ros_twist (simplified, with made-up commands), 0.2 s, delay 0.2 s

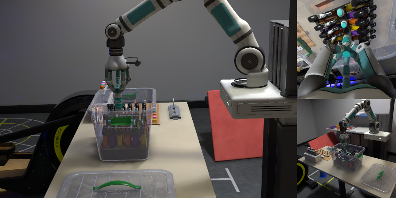R 606 -121 269, 0 0 -100, 95 31 0, 17, tips 0 -15 146, 15 -5 147, 10 14 147, -10 14 146, -16 -5 147. Base. Camera 436 1735 718, 2 -97 -26, -100 -1 -3

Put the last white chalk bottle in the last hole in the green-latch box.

twist: {linear: {x: 0.001, y: -0.004, z: -0.155}, angular: {x: 0.00, y: 0.00, z: 0.00}}
gripper: {position: 0.002}
thumb: {thumb_x: 0.000, thumb_y: 0.000, thumb_z: 0.000}
index: {index_x: 0.000, index_y: 0.000, index_z: 0.000}
middle: {middle_x: 0.000, middle_y: 0.000, middle_z: 0.000}
ring: {ring_x: 0.000, ring_y: 0.000, ring_z: 0.000}
little: {little_x: 0.000, little_y: 0.000, little_z: 0.000}
cmd_vel: {linear: {x: 0.000, y: 0.000}, angular: {z: 0.00}}
